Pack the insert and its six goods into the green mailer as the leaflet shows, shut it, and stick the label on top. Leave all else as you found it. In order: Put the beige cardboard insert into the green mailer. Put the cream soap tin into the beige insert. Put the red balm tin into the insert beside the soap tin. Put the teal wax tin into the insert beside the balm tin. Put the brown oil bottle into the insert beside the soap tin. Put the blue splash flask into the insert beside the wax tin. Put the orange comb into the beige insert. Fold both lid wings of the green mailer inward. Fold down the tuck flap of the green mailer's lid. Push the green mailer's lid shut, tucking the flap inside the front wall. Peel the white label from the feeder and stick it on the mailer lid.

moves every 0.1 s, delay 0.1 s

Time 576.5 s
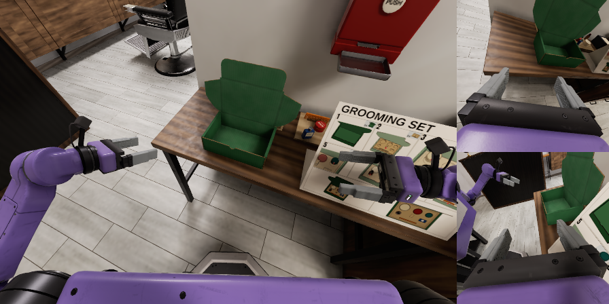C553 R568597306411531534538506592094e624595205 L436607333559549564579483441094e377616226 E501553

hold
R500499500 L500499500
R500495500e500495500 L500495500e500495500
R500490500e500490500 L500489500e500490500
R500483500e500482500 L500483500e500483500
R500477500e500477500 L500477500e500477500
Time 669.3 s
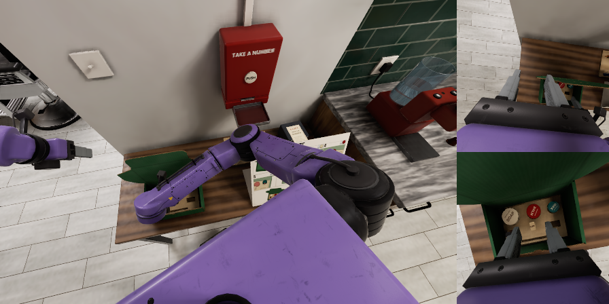C560 R442679302494591542599501513050e514612323 L384622318494591542599501514050e379544217 E468560

R557490513500527499500 L533500521
R557490513500527499500 L519500512
R558490513500527499500
R558489512500527499500
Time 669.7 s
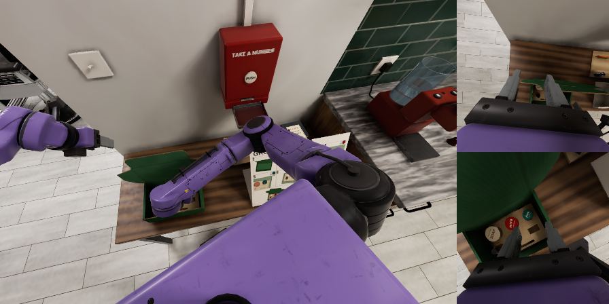C560 R459676306506591541599501484050e524610329 L397622326495591541599500512050e383542226 E468560

R558489512500527499500
R557490512500527499500
R557490512500527499500
R557490512501527499500
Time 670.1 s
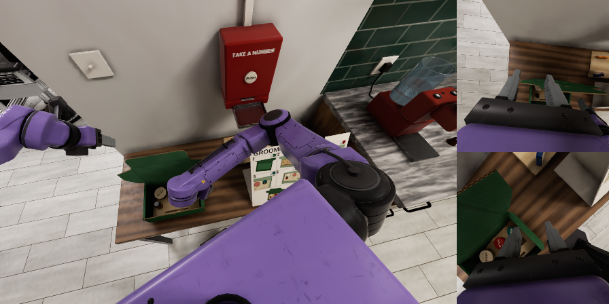C560 R477672310517591538590500457050e537608334 L397622327495591542599500512050e383542227 E468560

R557490511501527499500
R557490511501526499500
R556490511500526499500
R553490510500524499500
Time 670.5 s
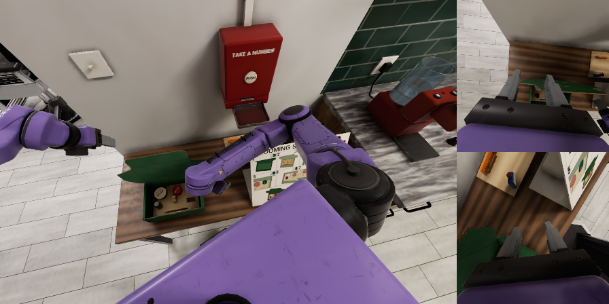C560 R495669314528591532575501434050e552606336 L397622327495591542599500512050e383542227 E468560

R538493507500518499500e539495494
R522496504
hold
hold
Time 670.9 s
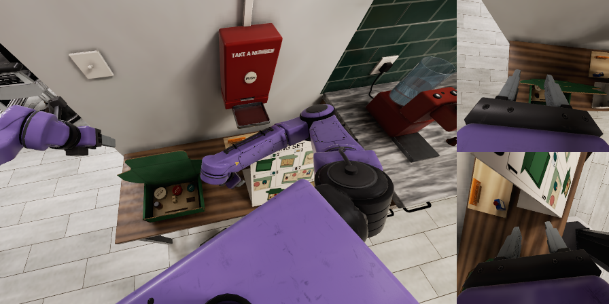C560 R508667316534591525559500419050e565604334 L397622327495591542599500512050e382542227 E468560

R500500500
hold
B500500502
B500500507
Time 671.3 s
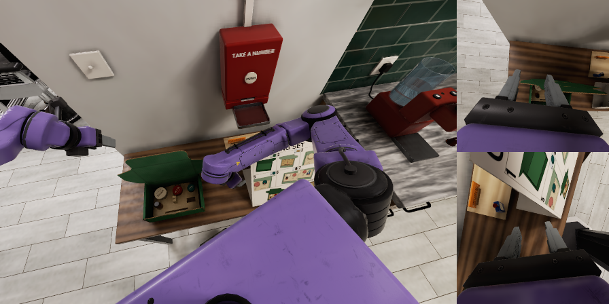C560 R509667316535590525558500418050e566604334 L397622327495591542599500512050e383542227 E468560

B500500515
B500500524
L498500498 B500500532
B500500539
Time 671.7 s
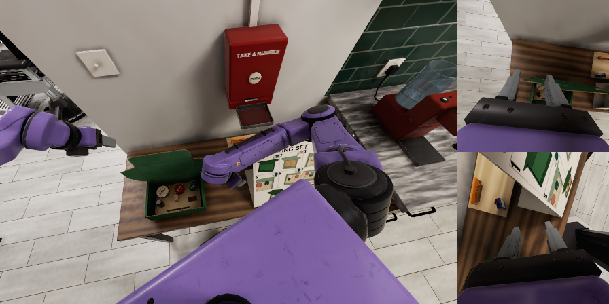C560 R509667316535590525558500419050e566604334 L397622326495591542599500512050e383542227 E468560

B500500547
R499500500 B500500554
B500500561
B500500566
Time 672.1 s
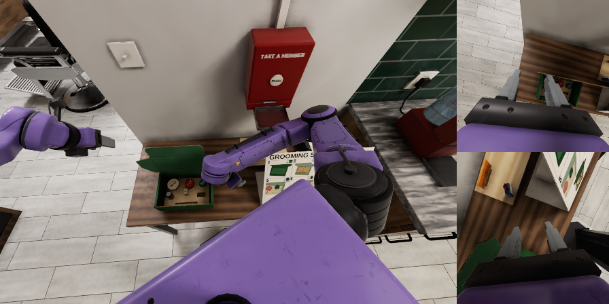C560 R509667316535590525558500419050e566604334 L397622326495591542599500512050e382542227 E468560

L499500499 B500500572
B500500576
B500500581
B500500584
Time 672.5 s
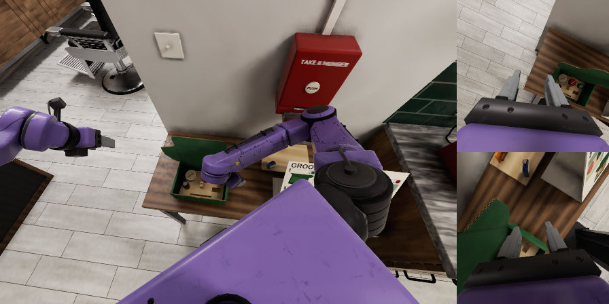C560 R508667316535590525558500419050e566604334 L397622326495591542599500512050e383542226 E468560

B500500588
B500500590
L500499499 B500500591
B499500591
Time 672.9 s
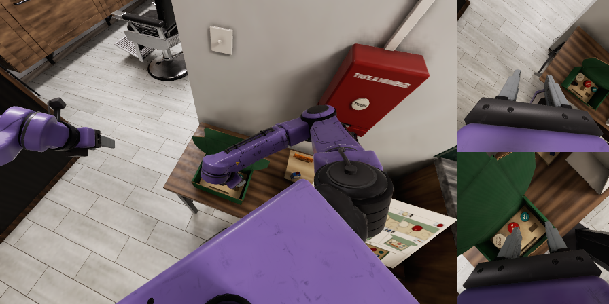C560 R508667316535590525558500419050e566604334 L397622326495591542599500512050e383542226 E468560

B499500591
R500499499 B500500591
B500500589
B500500586
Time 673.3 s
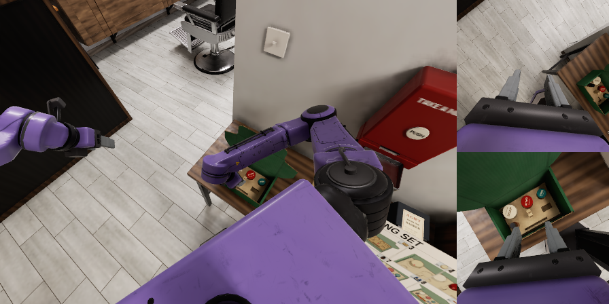C560 R508667316535590525558500418050e562604336 L397622326495591542599500512050e382542222 E468560

B500500582
B500500579
B500500574
B500500569
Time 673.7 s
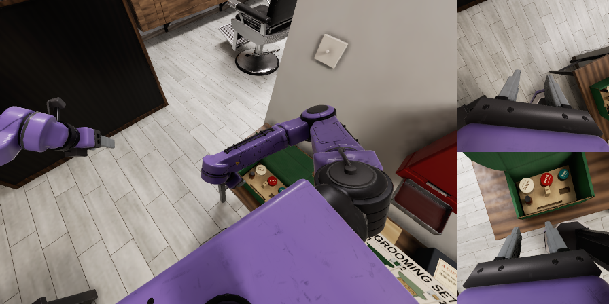C560 R508667316535590525558500419050e566604334 L397622326496591542599500512050e383542226 E468560

B500500563
L501500501 B500500556
L501500501 B500500549
R501500500 B500500542
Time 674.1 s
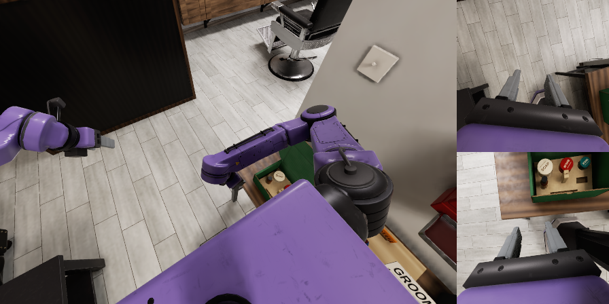C560 R508667316535590525558500419050e566604334 L397622326496591542599499512050e383542226 E468560

L501500501 B500500535
B500500527
R501500500 B500500518
L501500501 B500500510
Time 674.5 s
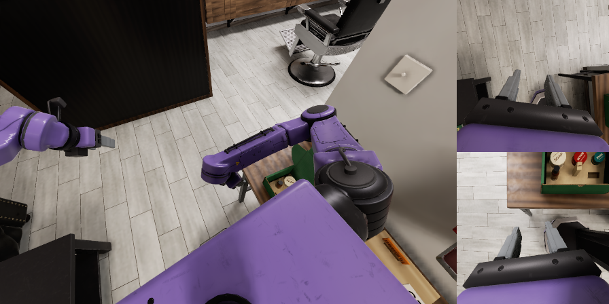C560 R508667316535590525558500419050e566604334 L397622326495591542599500512050e383542227 E468560

B503500503
B511500500
B525500499
R499501502 B538500499
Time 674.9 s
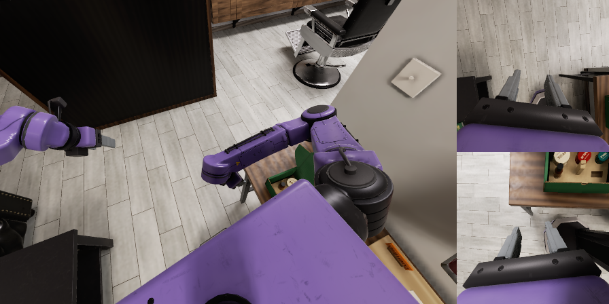C559 R508667317535590525558500419050e565604335 L397622327495591542599500512050e382542228 E468560

B550500499
B559500499
B566500499
B569500500
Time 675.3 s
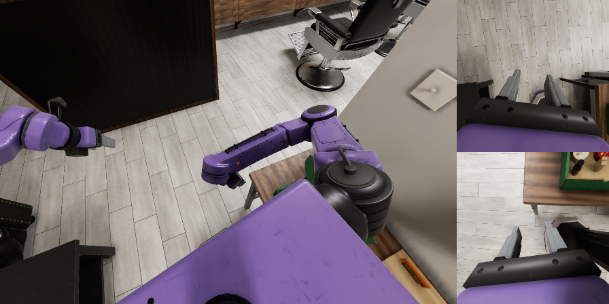C560 R509667316535590525558500419050e566604335 L397622326495591542599500512050e383542227 E468560

B569500500
B566500500
R500500500 B560500500
L501499499 B551500500
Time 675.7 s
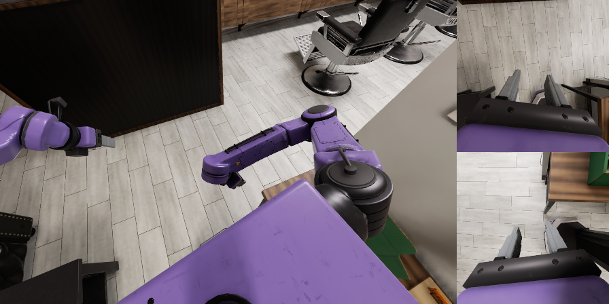C560 R509667316535590525558500419050e566604334 L397622326495591542599500512050e383542226 E468560

B540500500
B528500500
B514500500
B504500497
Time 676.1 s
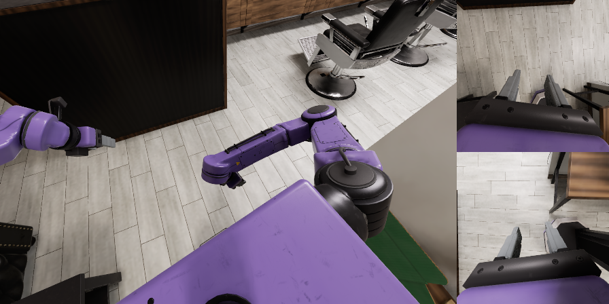C560 R509667316535590524558500418050e567604333 L397623326496591542599499512050e383542226 E468560

B499500491
B499500482
B499500473
L500501503 B500500465
